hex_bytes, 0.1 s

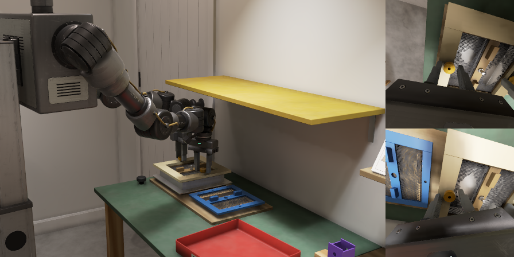R 39 598 1760, 0 100 0, -83 0 56, 41. L -48 596 1910, 0 100 1, 50 1 -86, 37. Base. Camera 1456, 0 24 97, 100 0 0

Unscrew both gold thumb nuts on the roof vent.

8008008007FE802815FCC800800800800800800A94800800800
